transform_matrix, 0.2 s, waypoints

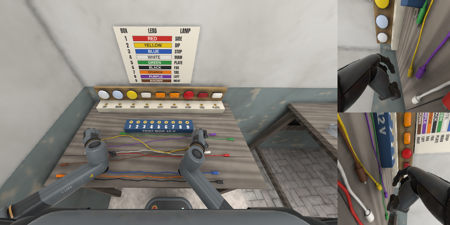R 438 -200 55, 27 -71 -65, 96 20 18, 13, tips 17 25 107, 26 65 108, 6 44 75, -13 40 67. L 427 440 61, 4 76 -65, -97 -12 -20, 13, tips 18 -25 107, 26 -65 108, 6 -44 75, -13 -40 67. Base. Head 0 49. Camera 129 0 631, 66 0 -75, 0 -100 0
right matrix: -0.007 0.963 0.268 0.438 0.674 0.202 -0.710 -0.200 -0.739 0.176 -0.651 0.055; gripper: 0.013; thumb: 0.017 0.025 0.107; index: 0.026 0.065 0.108; middle: 0.006 0.044 0.075; ring: -0.013 0.040 0.067
left matrix: 0.226 -0.973 0.042 0.427 -0.642 -0.116 0.758 0.440 -0.733 -0.198 -0.651 0.061; gripper: 0.013; thumb: 0.018 -0.025 0.107; index: 0.026 -0.065 0.108; middle: 0.006 -0.044 0.075; ring: -0.013 -0.040 0.067
base: 0.000 0.000 0.000
head: 0.000 0.850

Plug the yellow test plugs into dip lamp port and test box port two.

right matrix: -0.041 0.948 0.315 0.450 0.691 0.254 -0.677 -0.194 -0.722 0.190 -0.666 0.041; thumb: 0.017 0.026 0.108; index: 0.026 0.066 0.109; middle: 0.006 0.043 0.074
left matrix: 0.226 -0.973 0.055 0.444 -0.660 -0.112 0.743 0.442 -0.717 -0.204 -0.667 0.046; gripper: 0.012; thumb: 0.017 -0.027 0.108; index: 0.026 -0.065 0.109; ring: -0.013 -0.040 0.066
head: 0.002 0.850
